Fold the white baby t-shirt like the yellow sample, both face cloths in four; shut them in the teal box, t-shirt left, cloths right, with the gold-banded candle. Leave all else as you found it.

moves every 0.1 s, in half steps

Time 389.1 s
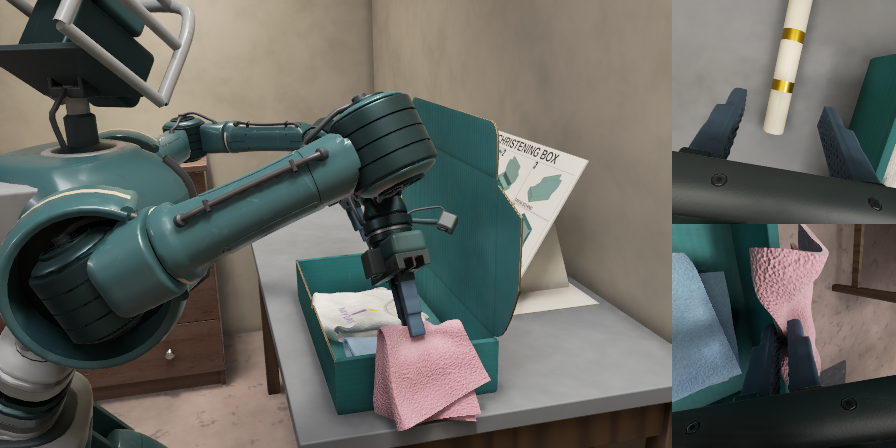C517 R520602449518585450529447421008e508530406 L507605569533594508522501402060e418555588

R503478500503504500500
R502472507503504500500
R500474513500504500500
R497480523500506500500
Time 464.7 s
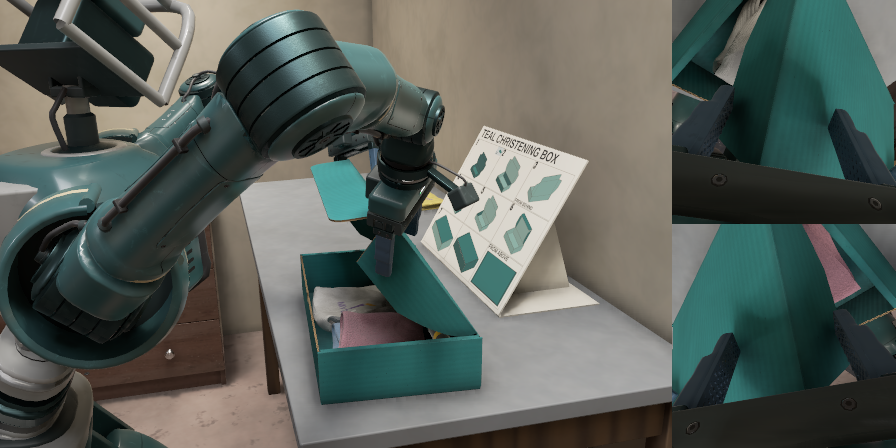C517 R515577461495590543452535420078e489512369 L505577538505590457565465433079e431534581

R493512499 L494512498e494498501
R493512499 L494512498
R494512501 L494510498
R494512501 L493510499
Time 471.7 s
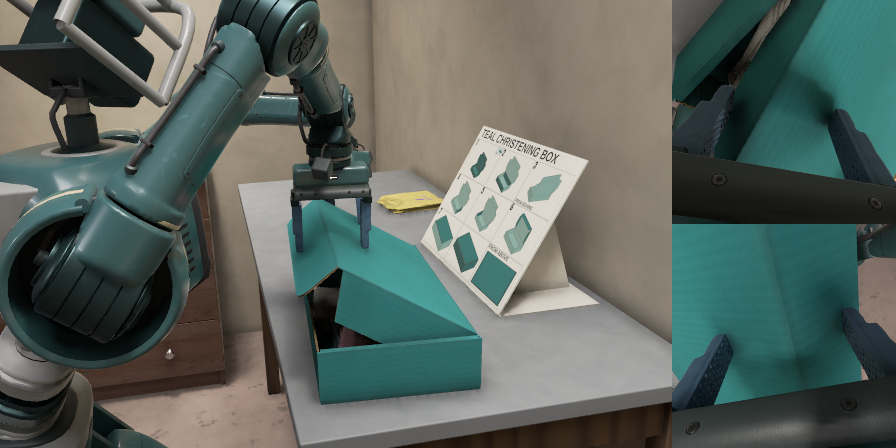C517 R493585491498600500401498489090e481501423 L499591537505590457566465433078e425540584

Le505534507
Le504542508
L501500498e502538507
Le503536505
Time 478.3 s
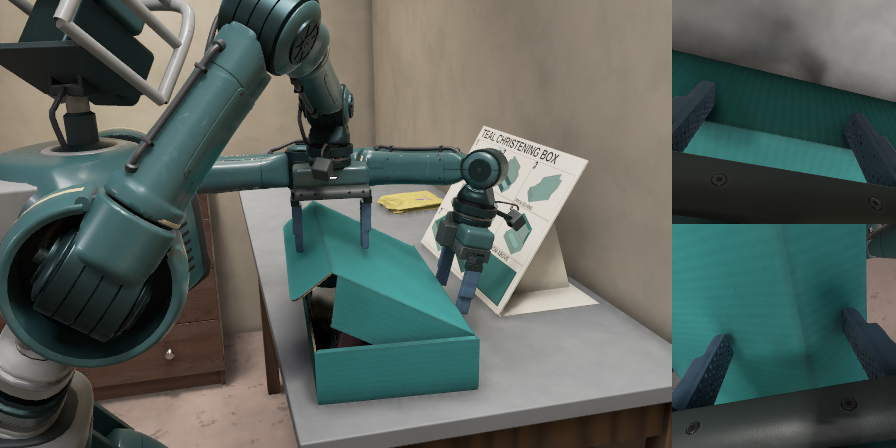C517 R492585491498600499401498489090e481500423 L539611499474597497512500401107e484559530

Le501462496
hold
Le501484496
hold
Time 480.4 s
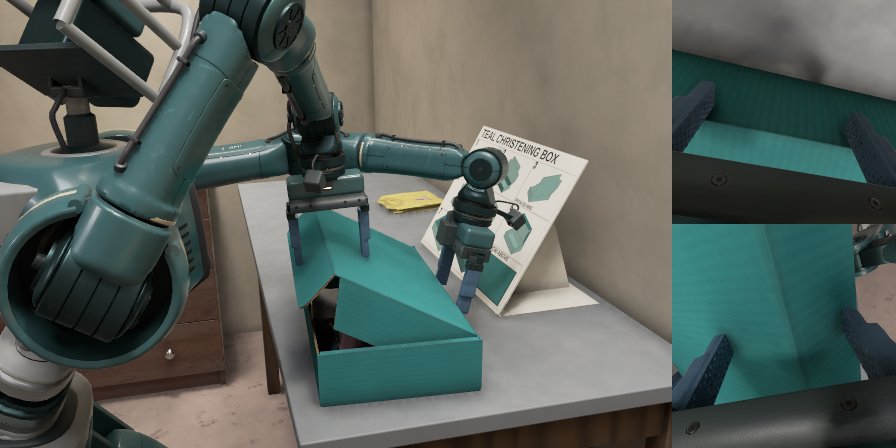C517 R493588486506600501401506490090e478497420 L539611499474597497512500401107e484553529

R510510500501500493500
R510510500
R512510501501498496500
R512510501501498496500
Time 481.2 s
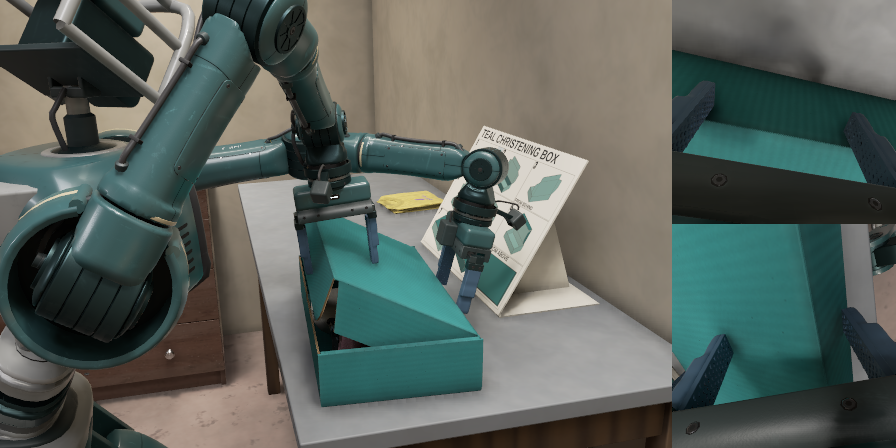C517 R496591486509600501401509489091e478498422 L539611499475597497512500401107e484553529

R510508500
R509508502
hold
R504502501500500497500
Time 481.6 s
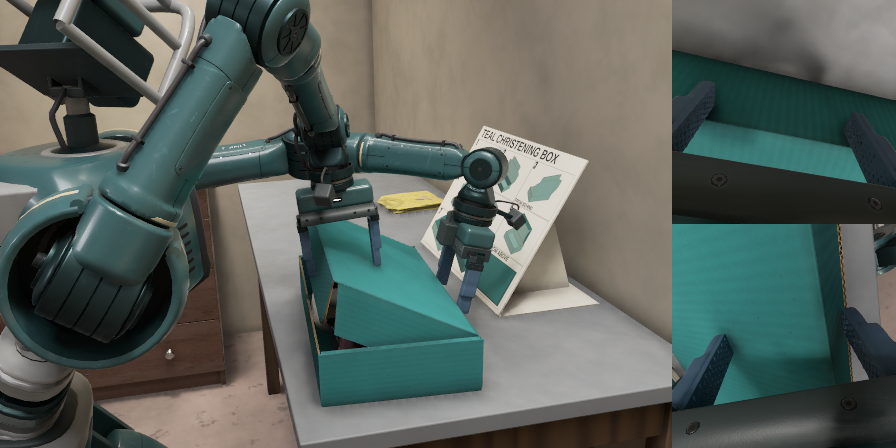C517 R497592486509600501401509489091e479499422 L539611499475597497512500401107e484553529

R504502501
hold
hold
R504502501
R507506501
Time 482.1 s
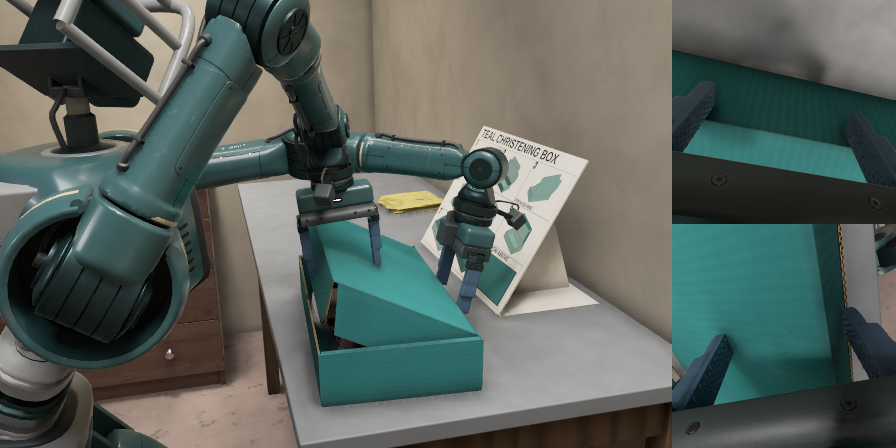C517 R497592486510600501401510489091e479499423 L539611499475597497512500401107e484553529

R507510501
R506514502501500496500
R504514501501500493500
R503516500500500490500
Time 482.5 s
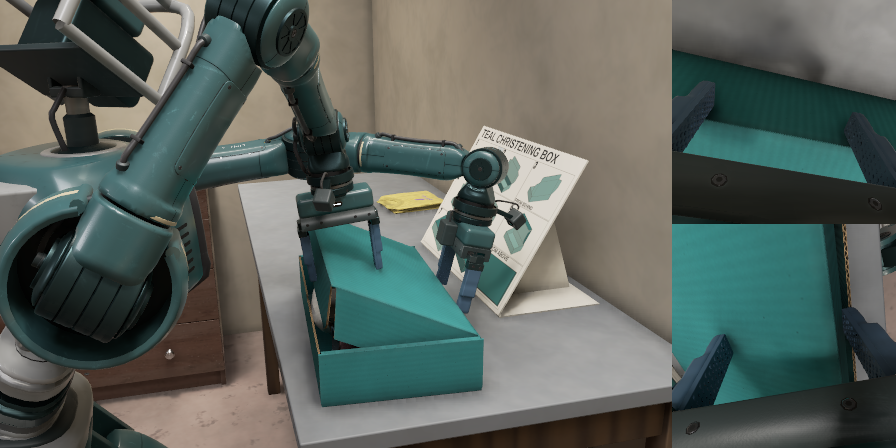C517 R497594486512599501401512489091e478499424 L539611499475597497512500401107e484553529

R503514500500500490500
R502512501502500491500e494500508
R502512501502500491500e499502504
R502512501502500491500e497500508
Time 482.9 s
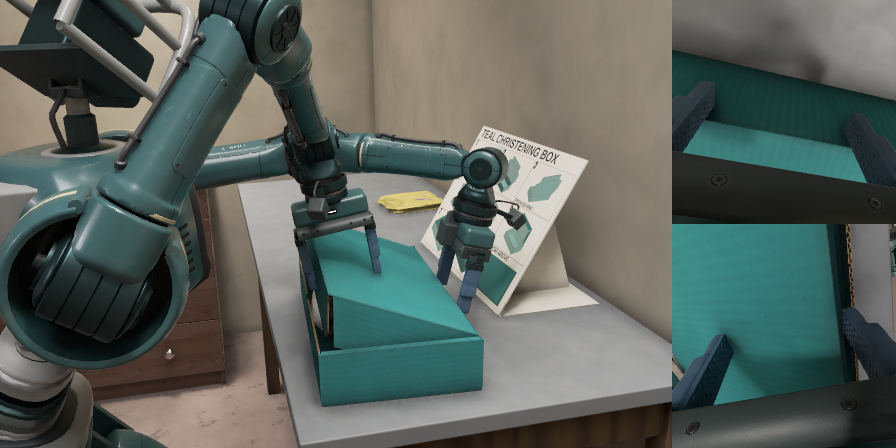C517 R497596486517599502402517489091e477498425 L539611499475597497512500401107e484553529

R502512501500500490500e495500509
R502512501502502491500e495500509
R502512501502502491500e495502509
R502510501502500491500e495500509
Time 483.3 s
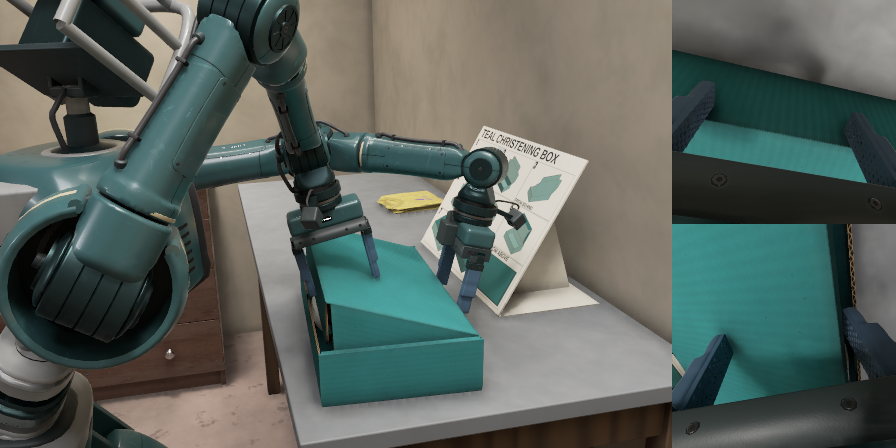C517 R497599486523597503403523490091e476498426 L540611499475597497512500401107e484553529

R502508501e497502508
Re496500505
hold
hold
R502502501498500499517
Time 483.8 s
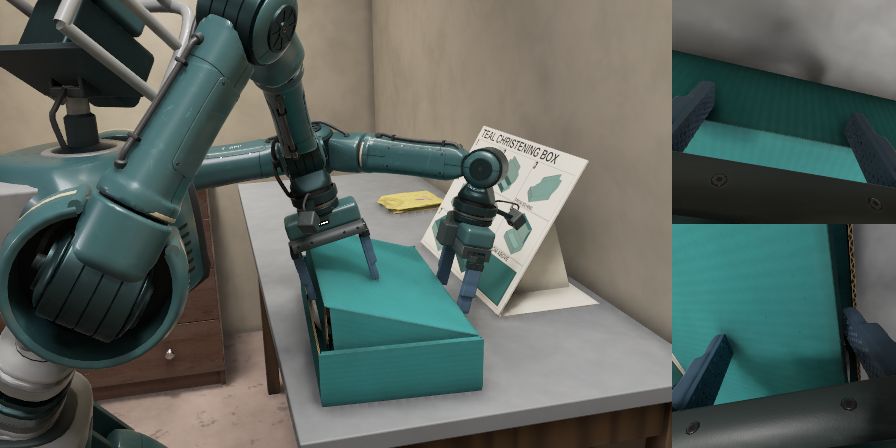C517 R497599486525597503404525489091e475498427 L540611499475597497512500401107e484553529

R497506500499502502500
R493508499499502504500
R490506500499500507500
R487500500500500510500
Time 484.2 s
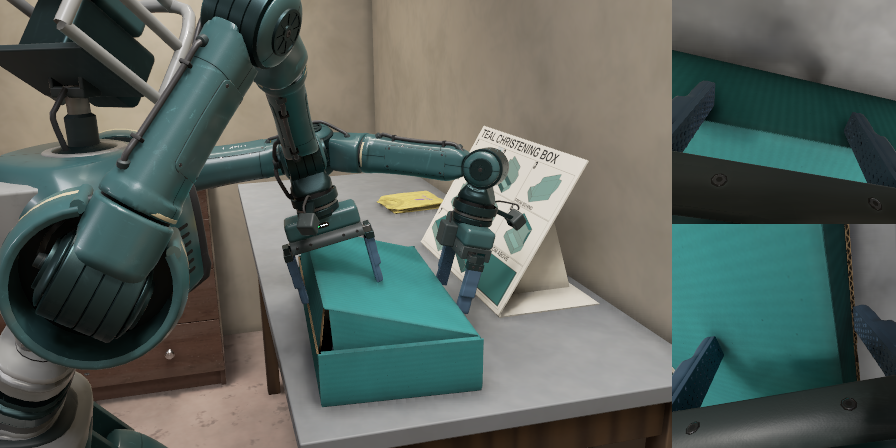C517 R496600486522598502403522490108e477499427 L539611499474597497512500401107e484553529

R487502500500500513500
R490508500499500514500
R492512501498500516500
R493518499496500518500
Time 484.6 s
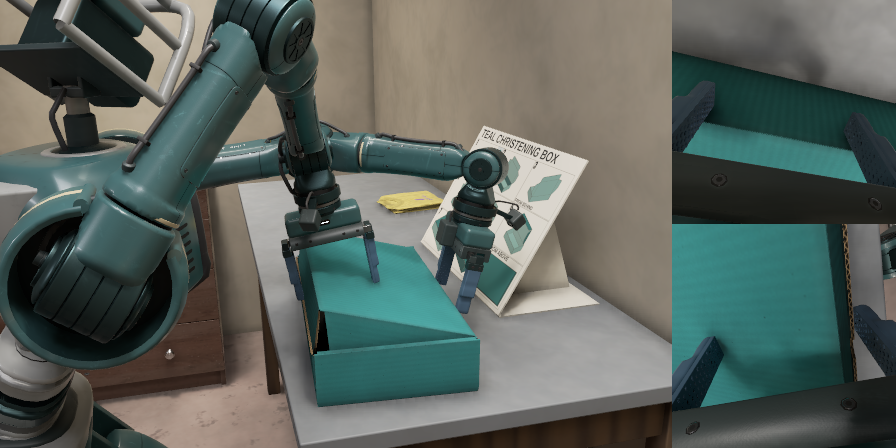C517 R494600486514599501402515490108e481501425 L539611499474597497512500401107e484553529

R497516500499500517500
R497514500500500516500
R500514500500500513500
R500514500499500512500
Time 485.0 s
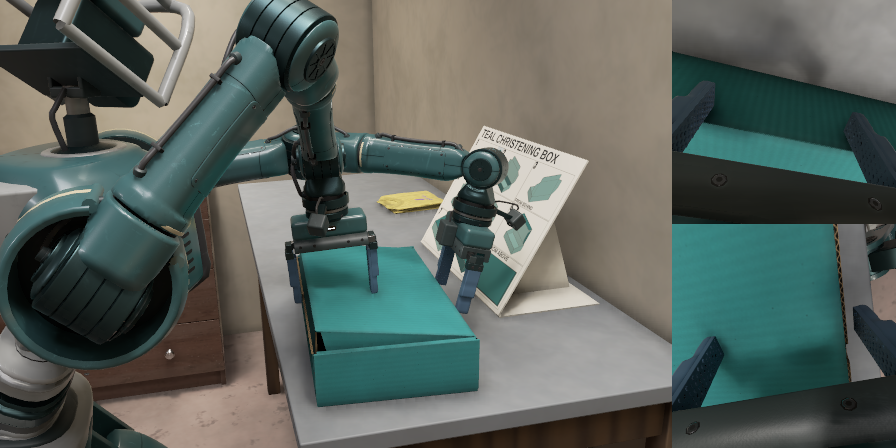C517 R493603486506600501401506490107e486505424 L539611499474597497512500401107e484553529

R500512500
R500510500499500504500
R500510500
R500510500
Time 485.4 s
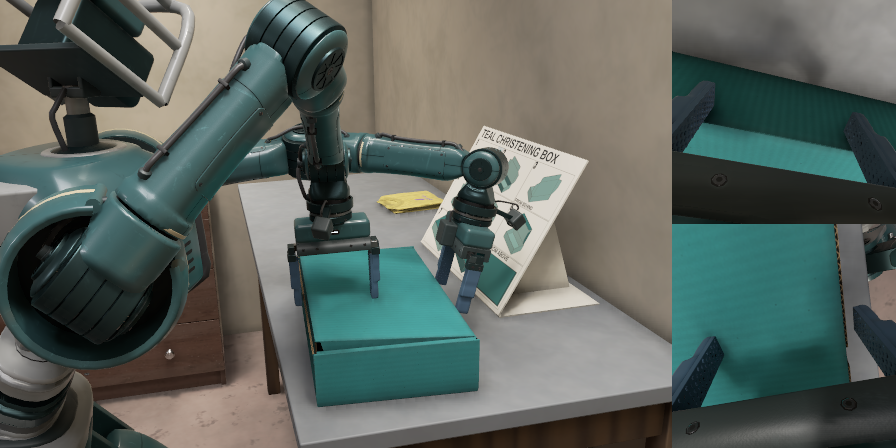C517 R493604486502600500401502490107e488507424 L539611499474597497512500401107e484553529

hold
hold
hold
R502506501
R502508501
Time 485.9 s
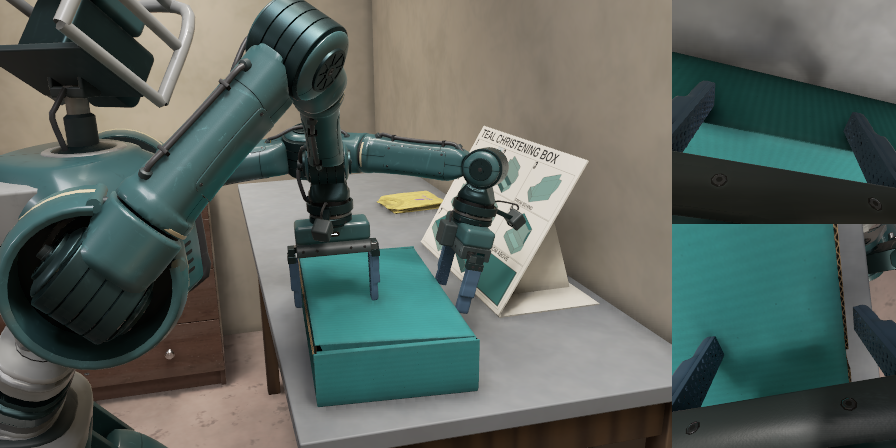C517 R493605486502600500401502490107e488507425 L539611499474597497512500401107e484553529

R502508501
R500508500
R500508500
R500510500
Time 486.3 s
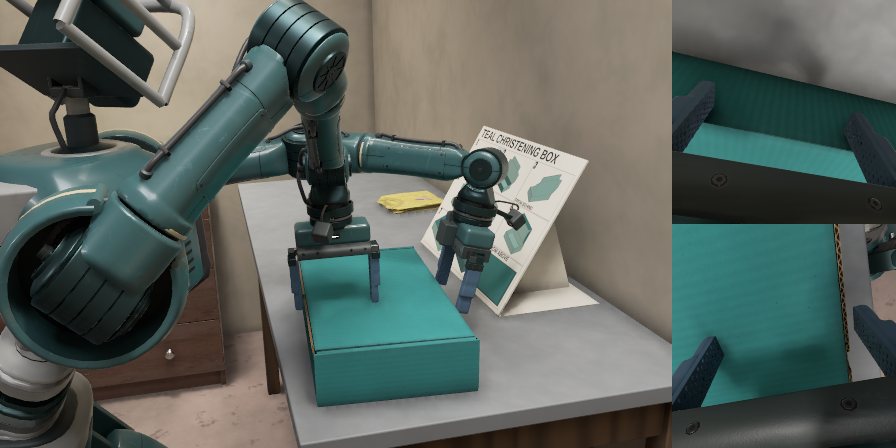C517 R493606486502600500401502490107e488508425 L539611499474597497512500401107e484553529

hold
R500508500
hold
R500508500
hold
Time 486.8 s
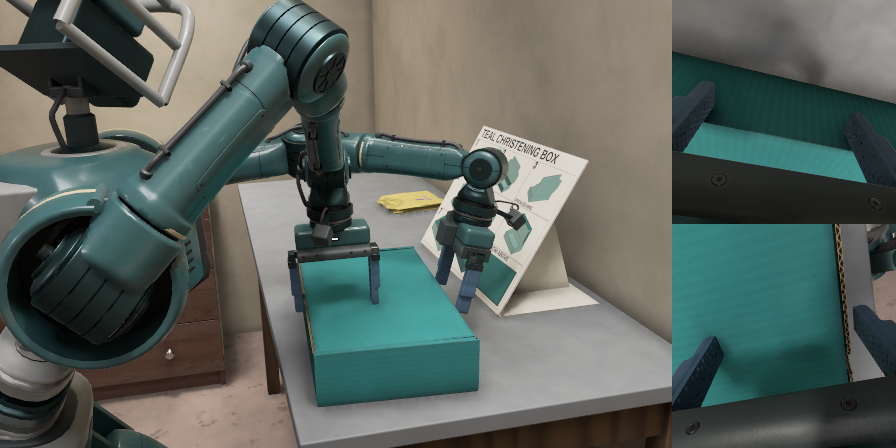C517 R493607486503600500401503490107e488508425 L539611499474597497512500401107e484553529

hold
L504484501
L509464502
L512442501
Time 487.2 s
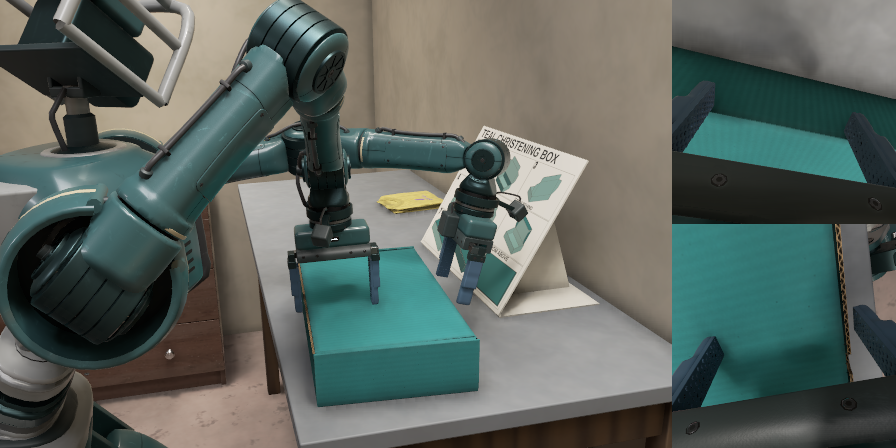C517 R493607486503600500401503490107e488508425 L540606499474597497512500401107e484552528

L510432503
L506432505500500497500
L500440510501498496500
L489446524501498493500
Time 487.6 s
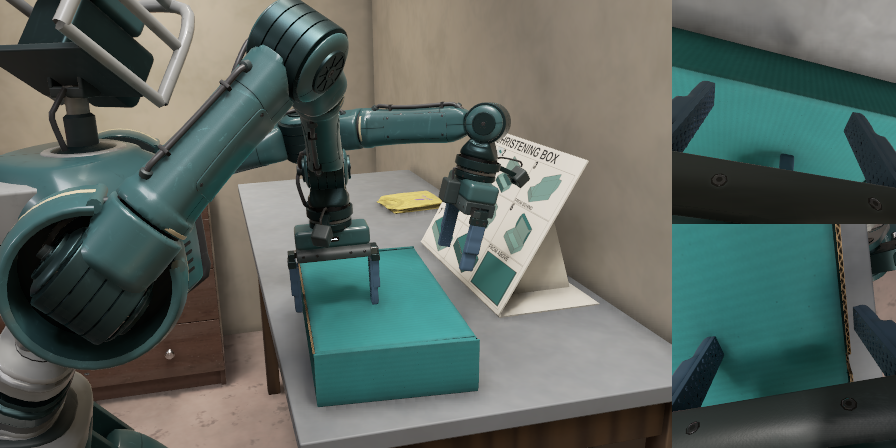C517 R493607486503600500401503490107e488508426 L541592501477597497513500401107e484546526

L476450537502498491500
L465454551500496490500e465462587
L459458559499496492500e456464588
R502506497 L455462564499498492500
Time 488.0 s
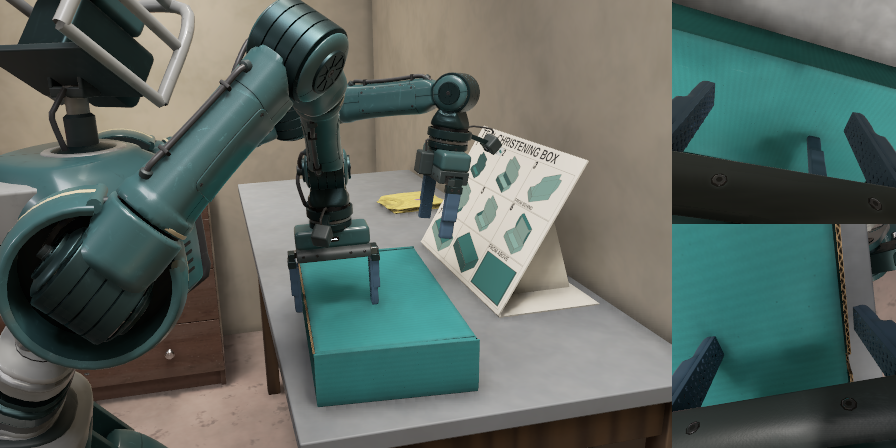C517 R493607486503600500401503490107e488508425 L533583511484599497515500401107e476538543

R504506495 L452468564501498493500
R505508491 L453474560501496493500
R507508488 L456480557501496493500
R508508483499500504500 L455482554
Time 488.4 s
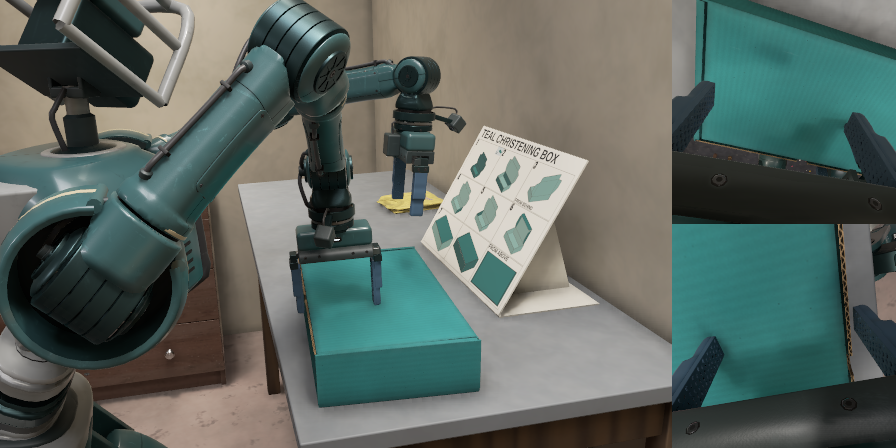C517 R494607485503600500401503489107e488508424 L524578522490599497517499401107e465535559

R508508483 L454484553502498497500e450492550
R506508482 L453484550502498497500e447492548
R506508482 L450486550501496496500e442496548
R506508482 L449488552
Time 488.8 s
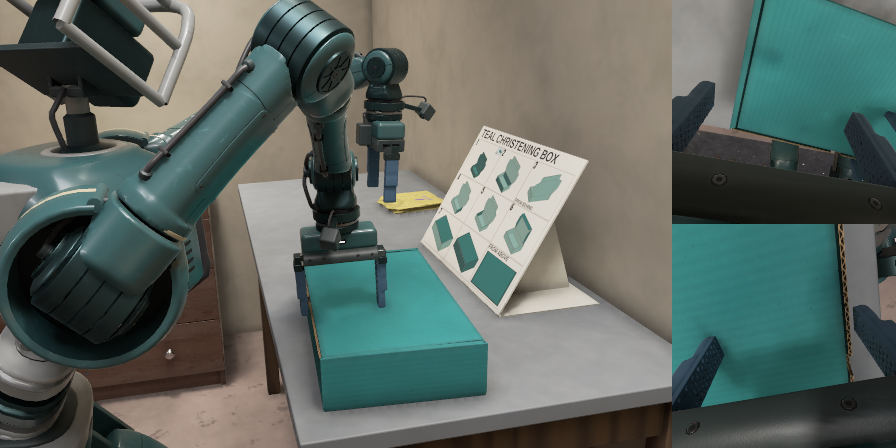C517 R496607483502600501401502489107e489507422 L514575533493600498519500402107e454534569

R506508482 L448490550500498497500
R506508482 L446488549502498497500
R506508482 L443490550502496497500
R506508482 L443490550501496496500
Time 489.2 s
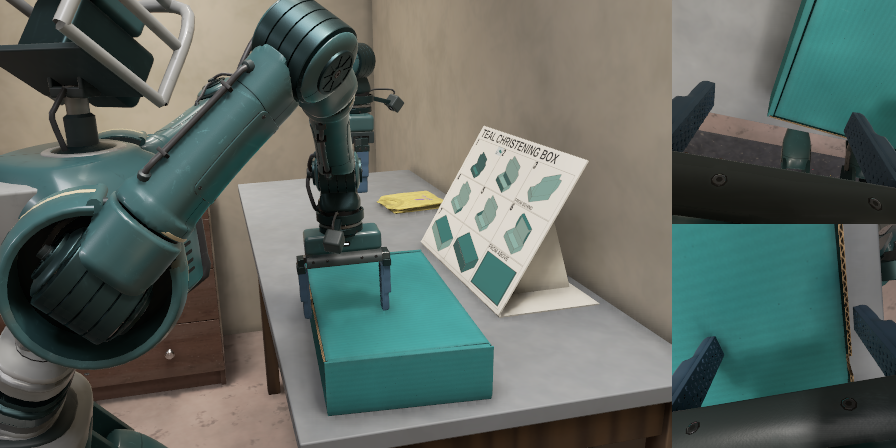C517 R497607480502600501401502488107e490507419 L501572544496600499521500402107e441536578

R507508485 L441492553
R504508488 L439496551502498497500
L442498548502498497500
L451498540501498498500
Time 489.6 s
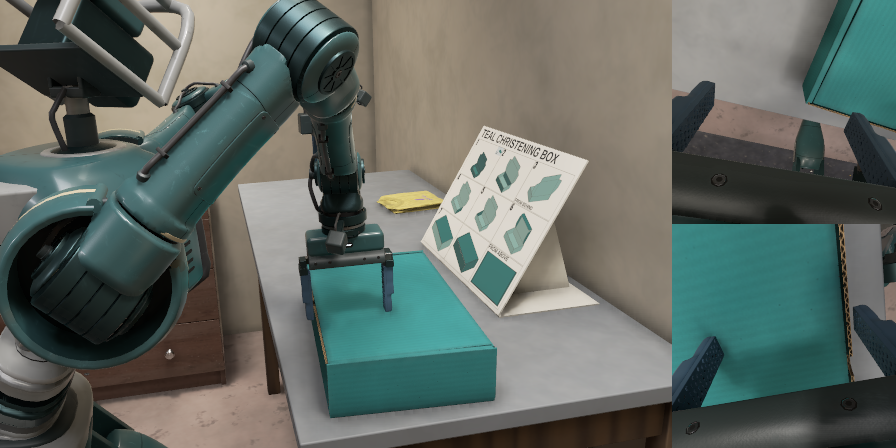C517 R498607479502600501401502489107e490507418 L488571554500600500523500403107e427541584

R501508493 L464498530501498498500
L480500515
L493500505500500500500
hold
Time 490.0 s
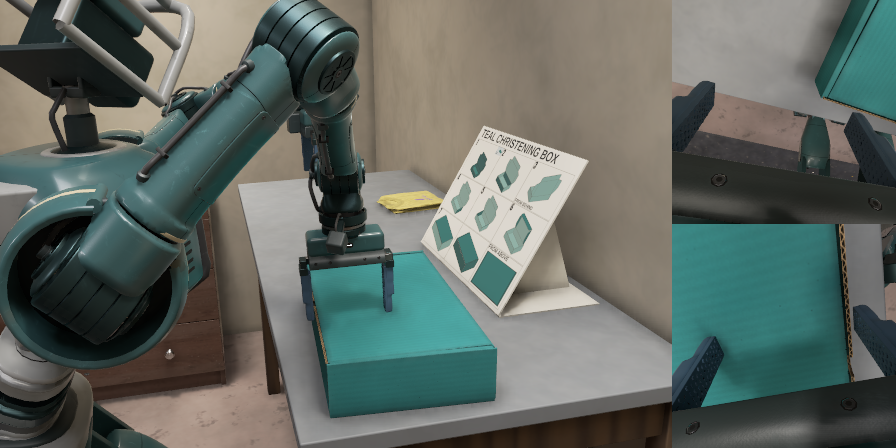C517 R498607478502600501401502489107e490507418 L484571557501600500523500403107e421543586

hold
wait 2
L504500498
hold
hold
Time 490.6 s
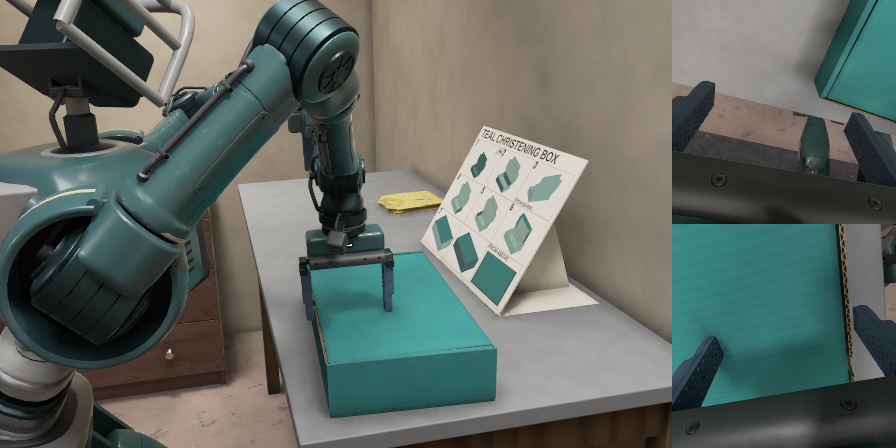C517 R498607478502600501401502489107e490507418 L485571557500600500523500403107e421543586

hold
R500506497
R500502497
R500492497
R498480496
R498464499499498502500 L500500500
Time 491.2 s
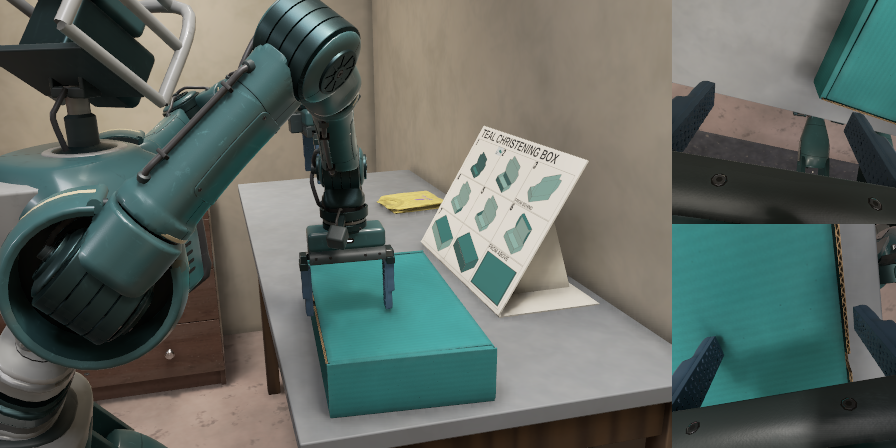C517 R498604478501600500401501489108e490507417 L485571557500600500523500403107e421543586

R498454496499494502500
R499438492500490503500
R498426486500484503500e489480459
R499428482500478503500e489482459
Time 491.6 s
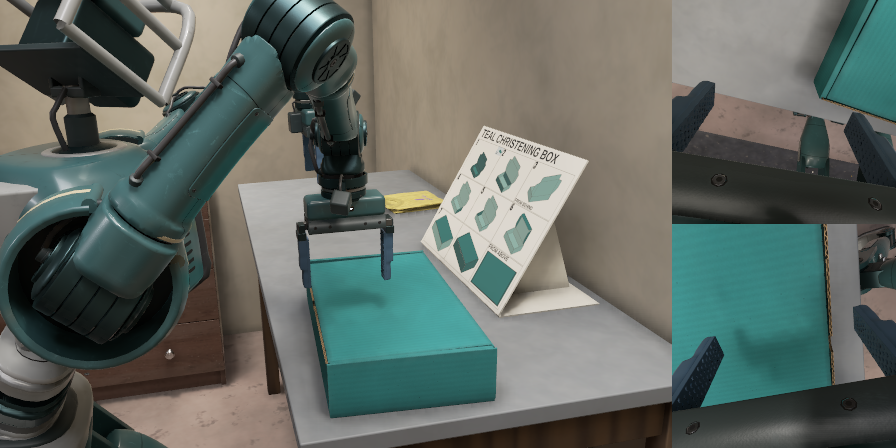C517 R498591476500600500402500480108e489503410 L485571557500600500523500403107e421543586

R502436478499474502500
R504444475499470502500
R504446472500468500500
R505450468500468500500
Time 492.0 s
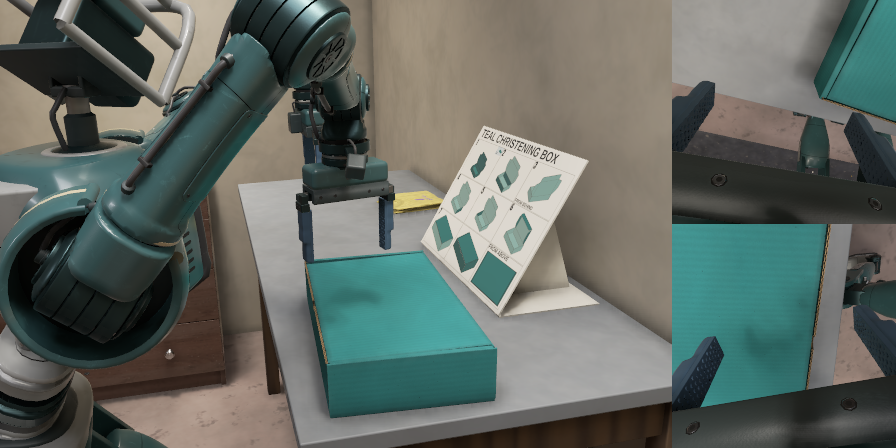C517 R498579471499600500409499459108e488501401 L485571557500600500523500403107e421543586

R504450465500468500500
R507454462499470502500
R508458458500470500500e493502451
R509464453500468500500e491504450
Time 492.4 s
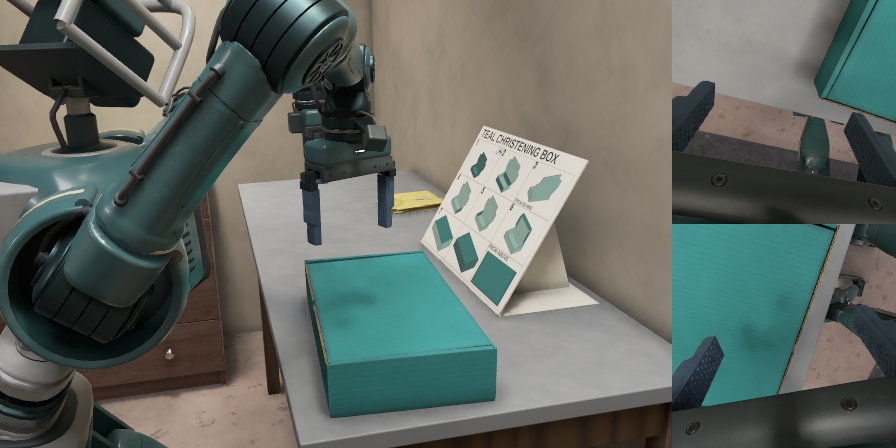C517 R500569462499600500420499440108e487502391 L485571557500600500523500403107e421543586

R510470449500468500500e495508448 Le496494499
R511476447499470502500e498512448
R512482446500470500500e498514448
R509490453500474500500
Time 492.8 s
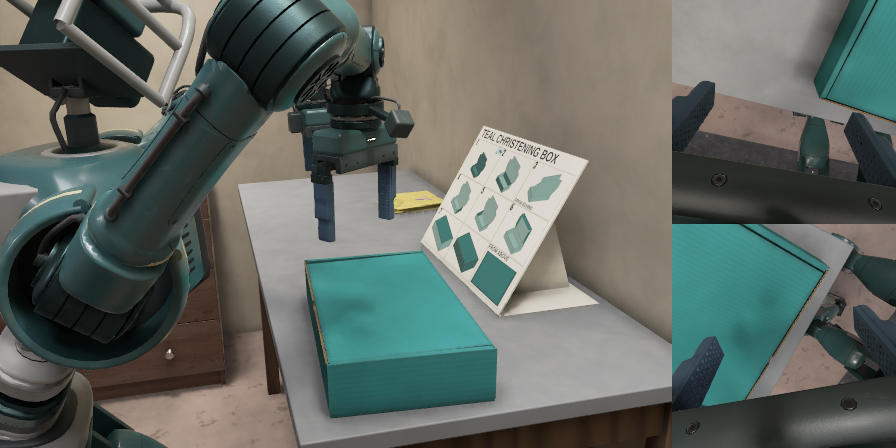C517 R502565451499600500435499424108e487504379 L485571557500600500523500403107e421542586

R507494465500482500500
R505498481
hold
hold
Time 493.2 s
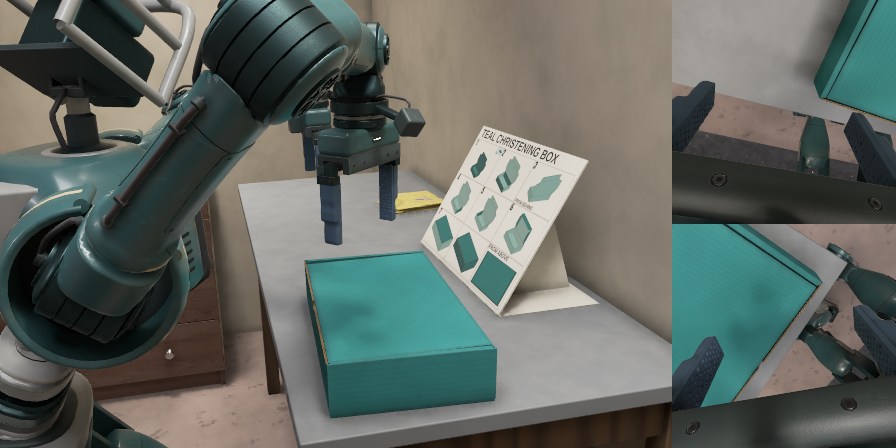C517 R503564448499600500440499420108e486506375 L485571557500600500523500403107e421542586

hold
hold
hold
hold
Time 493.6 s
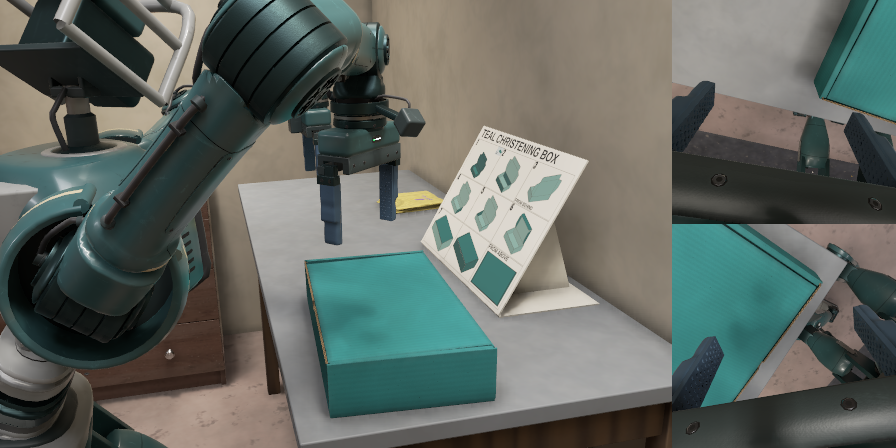C517 R503564448499600499440499420108e487506375 L485571557500600500523500403107e421542586

hold
hold
